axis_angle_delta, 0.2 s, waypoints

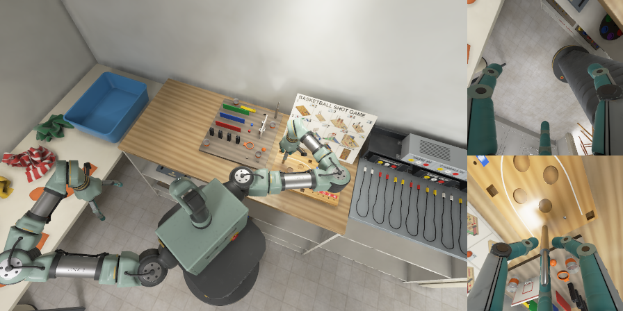R 56 -578 130, 0 0 -100, 59 81 0, 27, tips 0 -21 146, 19 11 147, -18 11 147. L 399 213 329, 0 0 -100, 0 -100 0, 142, tips 0 82 147, 71 -41 147, -71 -41 147. Base. Camera -207 76 1277, 34 -34 -87, -71 -71 0

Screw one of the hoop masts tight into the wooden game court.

right position: 0.0 0.0 0.0; rotation: -0.03 -0.06 -1.00 0.1; gripper: 1.6; thumb: 0.0 0.5 0.0; index: -0.4 -0.3 0.0; middle: 0.4 -0.3 0.0
left position: 0.0 0.0 0.0; rotation: -0.48 -0.88 0.01 0.1
base: 0.0 0.0 0.0
